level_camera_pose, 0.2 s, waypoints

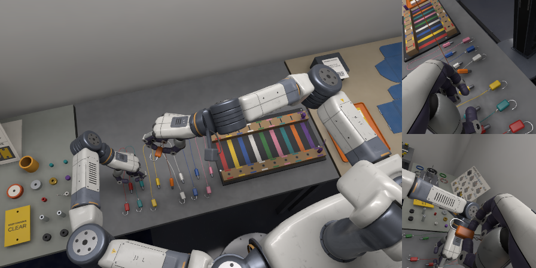R -109 735 325, -38 91 -15, -92 -35 19, 4, tips 17 33 106, 18 59 108, 7 44 63, -10 42 57, -22 42 51. L -237 1031 335, 2 95 -31, -98 -3 -17, 10, tips 17 -29 106, 17 -65 108, 7 -43 74, -10 -40 66, -21 -39 59. Base. Camera 1936, 0 89 45, 100 0 0
R473684331462591485408465519004t500500500i500500500m500500500r500500500l500500500 L441758334502595469402497483010t500500500i500500500m500500500r500500500l500500500 B500500500

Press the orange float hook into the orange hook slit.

R473675331463591484408466518000t500504498i501495497r500499501l501499501 L441758334503595469402497483010t499501501i500501500
